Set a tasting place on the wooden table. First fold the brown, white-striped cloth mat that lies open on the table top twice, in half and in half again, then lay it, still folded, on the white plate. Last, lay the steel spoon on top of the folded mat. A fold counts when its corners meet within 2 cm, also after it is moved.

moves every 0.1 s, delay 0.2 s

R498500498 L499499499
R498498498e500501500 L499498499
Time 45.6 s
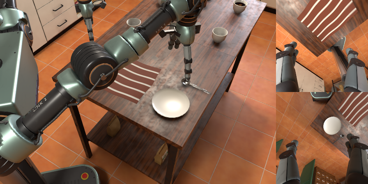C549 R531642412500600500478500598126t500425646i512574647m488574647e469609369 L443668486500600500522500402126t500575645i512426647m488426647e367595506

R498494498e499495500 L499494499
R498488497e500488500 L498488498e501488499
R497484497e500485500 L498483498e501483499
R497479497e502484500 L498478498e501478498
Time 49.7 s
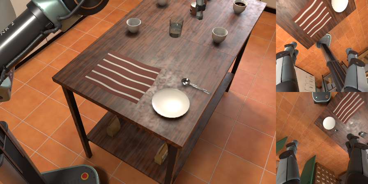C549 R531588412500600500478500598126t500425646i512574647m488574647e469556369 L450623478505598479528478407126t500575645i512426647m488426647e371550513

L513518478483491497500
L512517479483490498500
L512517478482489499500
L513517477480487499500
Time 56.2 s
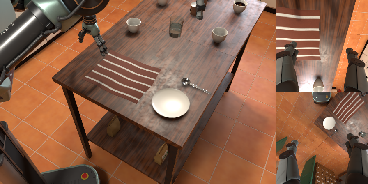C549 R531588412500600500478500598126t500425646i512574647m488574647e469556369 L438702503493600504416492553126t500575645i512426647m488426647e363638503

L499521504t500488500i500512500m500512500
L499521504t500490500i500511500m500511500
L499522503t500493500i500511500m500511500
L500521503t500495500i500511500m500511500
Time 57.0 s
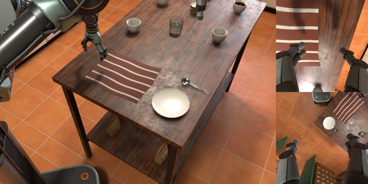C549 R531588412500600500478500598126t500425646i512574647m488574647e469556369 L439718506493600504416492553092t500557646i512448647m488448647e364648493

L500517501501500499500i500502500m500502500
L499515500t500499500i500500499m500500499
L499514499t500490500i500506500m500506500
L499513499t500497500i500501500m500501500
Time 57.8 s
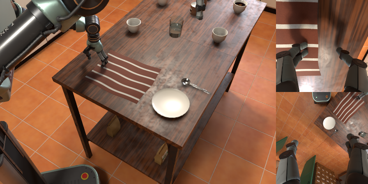C549 R531587411500600500478500598126t500425646i512574647m488574647e469556369 L439730507494600504416493553077t500548646i512454646m488454646e367654487

L477502515t500501500i500497501
L472502518499500503500
L469502520499500503500i500503501m500503501
L468502520499500503500i500505501m500504501
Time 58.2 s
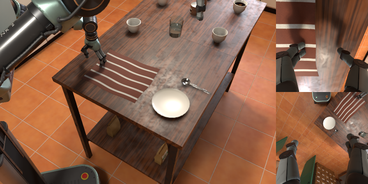C549 R531588411500600500478500598126t500425646i512574647m488574647e469556369 L435731511494600503416494554087t500551645i512447646m488447646e364650491

L469502520499500503500i500506501m500506502
L469502520499500504500i500507501m500507502
L470502519m500509501
L469502520499499504500i500506500m500511501
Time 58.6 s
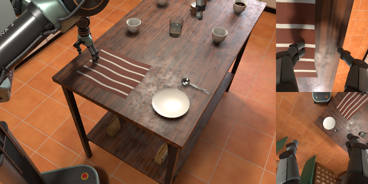C549 R531588411500600500478500598126t500425646i512574647m488574647e469556369 L424731519493600500416494554088t500551645i512447647m488445646e358640499

L468502520m500512501
L469502520499500503500m500512502
L472502517499500503500i500499500m500513502
L476502514500500504500i500498500
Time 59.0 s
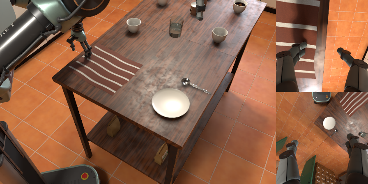C549 R531588411500600500478500598126t500425646i512574647m488574647e469556369 L412730527491600497416494554084t500551645i512453647m488446646e354627507

L485502508i500497500m500513502
L491502503m500513501
Lm500513501
Lm500513501
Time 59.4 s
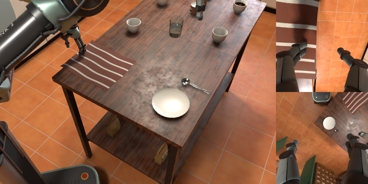C549 R531588411500600500478500598126t500425646i512574647m488574647e469556369 L406730532490599496416494554084t500551645i512452647m488448646e353624509

Lm500511501
hold
Lm500509501
Lm500508501
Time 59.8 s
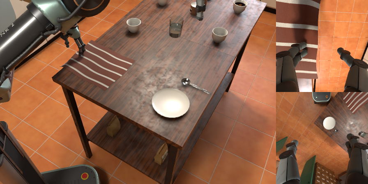C549 R531588411500600500478500598126t500425646i512574647m488574647e469556369 L405730532490599496416494554082t500551645i512451647m488453646e353623509

Lm500507501
L495500499500501501500m500506501
L495497497499503500500
L495499492496503496500m500504501
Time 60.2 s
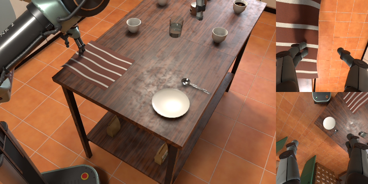C549 R531588411500600500478500598126t500425646i512574647m488574647e469556369 L405730532490599496416494554081t500551645i512451647m488454647e353623509

L495502486493502492500m500500501
L493503483492500489500m500494500
L493504481492500488500m500492499
L493505481492500487500m500491499
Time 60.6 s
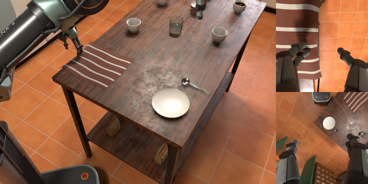C549 R531588412500600500478500598126t500425646i512574647m488574647e469556369 L404731529498599489418505557079t500551645i512451647m488459648e352619511

R497500498 L495505482492500487500m500496499
L494505483492500488500
L495506482491500488500
L495505482491500488500
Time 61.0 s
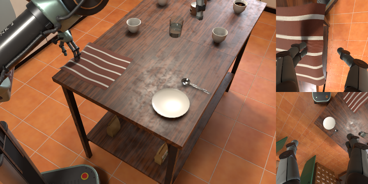C549 R531588412500600500478500598126t500425646i512574647m488574647e469556369 L402734520518595476421528555083t500551645i512451647m488451647e348615510

R498500497 L496505481492500487500
L502504481494500490500
L511502481496500494500
L516500483498500497500
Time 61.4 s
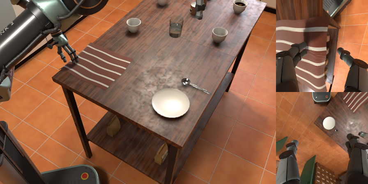C549 R531588412500600500478500598126t500425646i512574647m488574647e469556369 L401736513533588466427547550083t500551645i512451647m488451647e343621505

L517499485
L511499491
L505498496
hold
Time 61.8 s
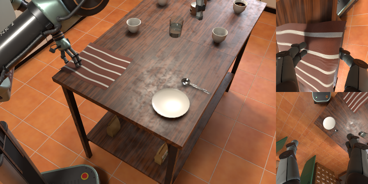C549 R531588412500600500478500598126t500425646i512574647m488574647e469556369 L407737507535586464429550549083t500551645i512451647m488451647e343624503

hold
L498499499
hold
hold
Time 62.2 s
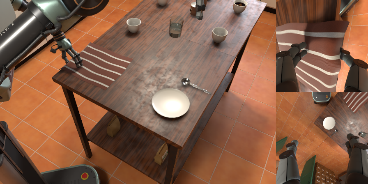C549 R531588412500600500478500598126t500425646i512574647m488574647e469556369 L408737507535586464429550549083t500551645i512451647m488451647e343624503

L499498499t500494500i500504500m500505500
L497496500
L497492501i500504500m500505500
L497489501i500504500m500505500
L497487500i500504500m500505500
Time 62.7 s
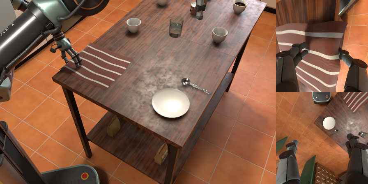C549 R531588412500600500478500598126t500425646i512574647m488574647e469556369 L407736508535586464429550549075t500546645i512454647m488455647e343623503

L496487499t500499500i500505500m500505500
L497487499t500496500i500505500m500505500
L497488500t500495500i500505500m500505500
L497491500t500495500i500505500m500505500
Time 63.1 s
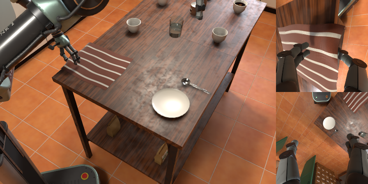C549 R531588412500600500478500598126t500425646i512574647m488574647e469556369 L406731508535586464428550549069t500545645i512458647m488460647e344616508

L497495500t500495500i500505500m500505500
L497497500t500495500i500505500m500505500
L496499500t500495500i500505500m500505500
L496500500t500495500i500505500m500505500
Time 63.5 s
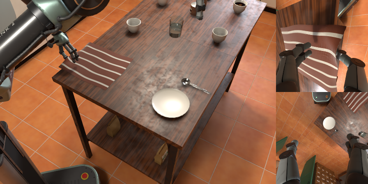C549 R531588412500600500478500598126t500425646i512574647m488574647e469556369 L405729509535586464429550549057t500539645i512464647m488465647e347610512

L496500500t500495500i500506500m500505500
L497500501t500495500i500506500m500505500
L497500501t500495500i500506500m500505500
L497500501t500495500i500506500m500505500
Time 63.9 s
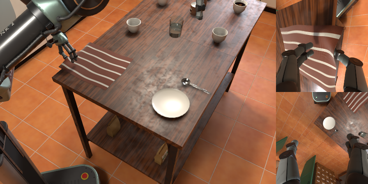C549 R531588412500600500478500598126t500425646i512574647m488574647e469556369 L404729509535586464429550549046t500533646i512469647m488470647e347610512

L496500500t500495500i500506500m500505500
L496500500t500495500i500506500m500505500
L496500500t500495500i500506500m500505500
L497500500t500495500i500506500m500505500
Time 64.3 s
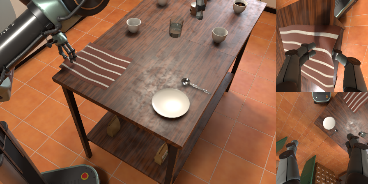C549 R531588412500600500478500598126t500425646i512574647m488574647e469556369 L403730510535586464429550549033t500527646i512477647m488477647e346611511

L497501501t500495500i500506500m500505500
L497501501t500495500i500506500m500505500
L497500501t500495500i500506500m500505500
L497500500t500495500i500506500m500505500
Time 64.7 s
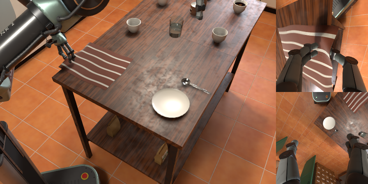C549 R531588412500600500478500598126t500425646i512574647m488574647e469556369 L402731511535586464429550549022t500521645i512483647m488482647e345612510

L496500500t500495500i500506500m500505500
L496500500t500495500i500506500m500505500
L496500501t500495500i500506499m500505500
L497500501t500495500i500506499m500505500
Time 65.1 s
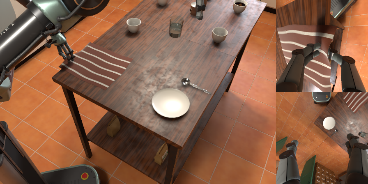C549 R531588412500600500478500598126t500425646i512574647m488574647e469556369 L401731511535586464429550549010t500516645i512489647m488487647e345613510

Lt500495500i500506500m500505500
L499499499501501503500t500495500i500505500m500505500
L500498498502501505500t500495500i500506500m500505500
L502496497504500507500t500494499m500506499
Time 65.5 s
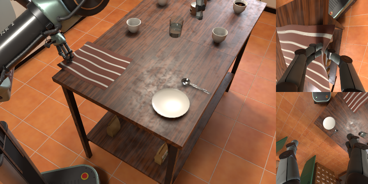C549 R531588412500600500478500598126t500425646i512574647m488574647e469556369 L400732512535587464428549549000t500511646i512495647m488493647e344613509

L503496497504500509500t500493499m500506500
L503496497504500509500t500494497i500506497m500504498
L502496497504500509500t500488494i500511495m500509496
L501496497504500510500t500481490i500515492m500514493
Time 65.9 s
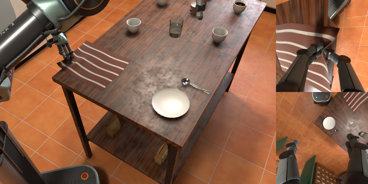C549 R531588412500600500478500598126t500425646i512574647m488574647e469556369 L401731511525591468424539552000t500509647i512496648m488495648e347610512

L502496497504500510500t500480490i500516492m500515493
L503496497505500509500
L502496496506501509500
L502496496506501508500i500513493
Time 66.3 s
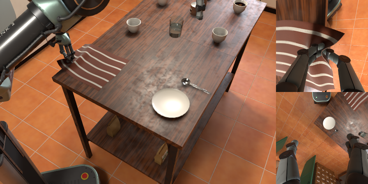C549 R531588412500600500478500598126t500425646i512574647m488574647e469556369 L402730511512596474420525554000t500508646i512499647m488495647e350609514

L502496497506500508500
L502496497506500508500
L503495495506501509500
L506493493507501510500
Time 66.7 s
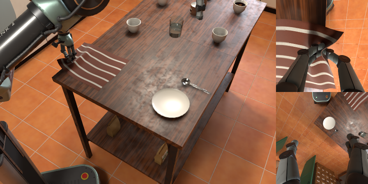C549 R531588412500600500478500598126t500425646i512574647m488574647e469556369 L403729510501598482418511556000t500507646i512500647m488495647e350611513

L511490491509501510500
L517486487510501512500
L521485484511500513500
L526486481511500513500
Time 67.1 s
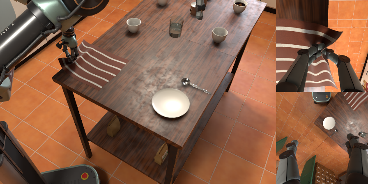C549 R531588412500600500478500598126t500425646i512574647m488574647e469556369 L406726508486599493419493558000t500507646i512500647m488495647e349620509

L530488478511501513500
L534491474507501509500
L537494471503500503500
L539496470501500499500
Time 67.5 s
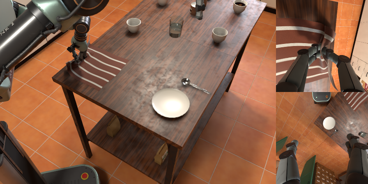C549 R531588412500600500478500598126t500425646i512574647m488574647e469556369 L418721500469595507422471555000t500507646i512500647m488495647e356647491

L539497471499500497500
L539499471498500496500
L538500472499500496500
L531501477499500497500
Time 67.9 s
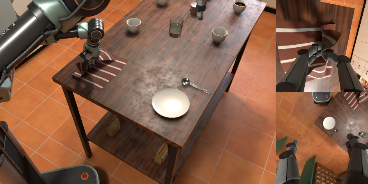C549 R531588412500600500478500598126t500425646i512574647m488574647e469556369 L435720488471595507421472555000t500507646i512500647m488495647e371662473

L523500483499501497500
L512500491
L503499496500500499500
hold
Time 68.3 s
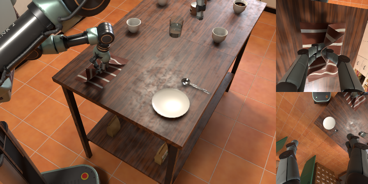C549 R531588412500600500478500598126t500425646i512574647m488574647e469556369 L447720480475597505421476556000t500507646i512500647m488495647e383667461

hold
hold
hold
hold
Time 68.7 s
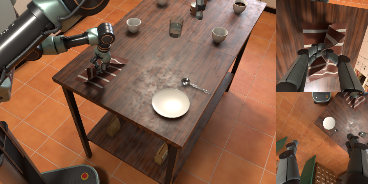C549 R531588412500600500478500598126t500425646i512574647m488574647e469556369 L447720479475597505420476556000t500507646i512500647m488495647e384667460

hold
hold
hold
L505499503
L511500506
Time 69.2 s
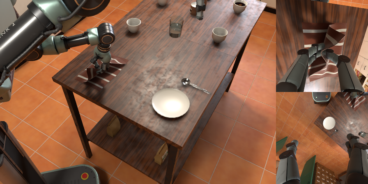C549 R531588412500600500478500598126t500425646i512574647m488574647e469556369 L447720479475597505420476556000t500507646i512500647m488495647e384667460

L515500507
L514500506
L509499504
hold
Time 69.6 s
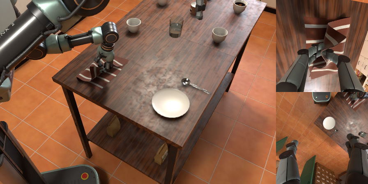C549 R531588412500600500478500598126t500425646i512574647m488574647e469556369 L452721482475597505420476556000t500507646i512500647m488495647e388666461

hold
hold
hold
hold
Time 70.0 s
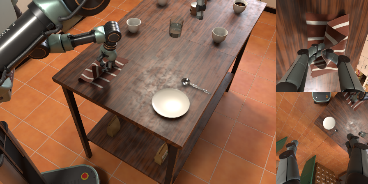C549 R531588412500600500478500598126t500425646i512574647m488574647e469556369 L453721483475597505420476556000t500507646i512500647m488495647e390666462

hold
L500502496502499502500
L500505493504499505500
L500506491504498506500
L500506491504498506500
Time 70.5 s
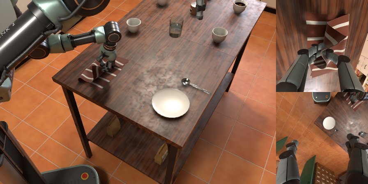C549 R531588412500600500478500598126t500425646i512574647m488574647e469556369 L453721483474596506420475555000t500507646i512500647m488495647e391666461

L500507489504499506500
L500508488504499506500
L498510487503499504500
L498510488
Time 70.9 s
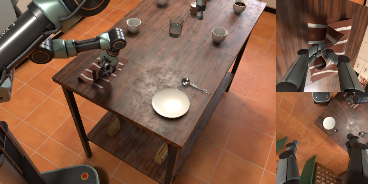C549 R531588412500600500478500598126t500425646i512574647m488574647e469556369 L454724479466593511422465552000t500507646i512500647m488495647e396667454

L498506491
hold
hold
hold
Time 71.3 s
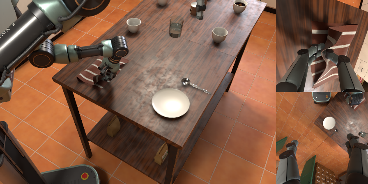C549 R531588412500600500478500598126t500425646i512574647m488574647e469556369 L453728475462592513423461550000t500507646i512500647m488495647e398667450

hold
Lt500483491i500512493m500514493
Lt500498498i500497500m500500499
Lt500526502i500474503m500471502
Lt500547500i500451501m500455500
Lt500546500i500454500m500459500
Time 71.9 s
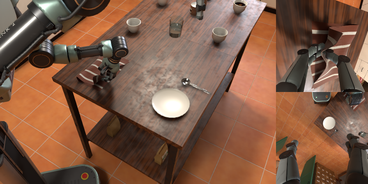C549 R531588412500600500478500598126t500425646i512574647m488574647e469556369 L453728475462592513423461550000t500507645i512498647m488494647e398667449

Lt500531497i500470498m500472498
Lt500513498i500475496m500470497
Li500478496m500472496
Li500479496m500471496
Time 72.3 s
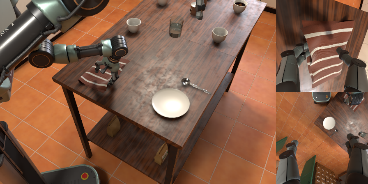C549 R531587411500600500478500598126t500425646i512574647m488574647e469556369 L453727475463592513422461550074t500552646i512459648m488462648e398667450

Li500482497m500473496
Li500485498m500475496
Lm500476496
Li500491499
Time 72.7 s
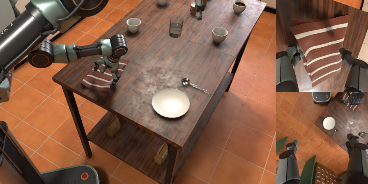C549 R531588411500600500478500598126t500425646i512574647m488574647e469556369 L453727475464592512422462550093t500556645i512444645m488449645e398667450

Li500493499m500480497
Li500495499
L499507498i500496500m500482498
L500507497i500498500m500483498
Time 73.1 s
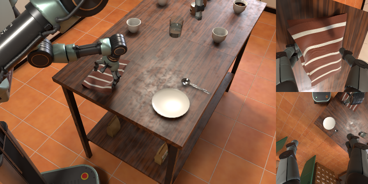C549 R531588411500600500478500598126t500425646i512574647m488574647e469556369 L454726475465593512422464550098t500556645i512439645m488443645e397667450

L501506496i500500501
L502506496i500501501m500483498
L503506496i500502501
L504504495
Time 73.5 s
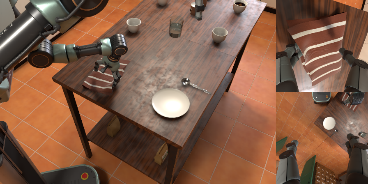C549 R531588411500600500478500598126t500425646i512574647m488574647e469557369 L454726474465593512421464550098t500556645i512439646m488443646e398667450

L503495495503500500500i500501500
L502485495504499496500i500503500
L501477497506497493500m500491498
L500475498506495491500i500503500m500510502
